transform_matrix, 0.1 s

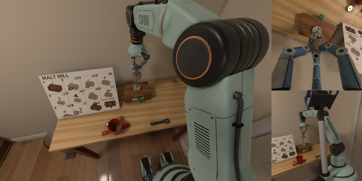R 527 97 1084, 1 -1 -100, 16 99 -1, 16, tips 0 -17 144, 13 7 144, -14 7 144. Base. Camera 51 195 1458, 62 -12 -77, -19 -98 0
matrix: -0.986 0.164 0.008 0.527 0.164 0.986 -0.008 0.097 -0.010 -0.007 -1.000 1.084; gripper: 0.016; thumb: 0.000 -0.017 0.144; index: 0.013 0.007 0.144; middle: -0.014 0.007 0.144
base: 0.000 0.000 0.000

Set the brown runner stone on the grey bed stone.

matrix: -0.985 0.173 0.013 0.527 0.173 0.985 -0.016 0.097 -0.016 -0.014 -1.000 1.079; gripper: 0.001; thumb: 0.000 -0.003 0.136; index: -0.008 -0.003 0.131; middle: 0.008 -0.004 0.130
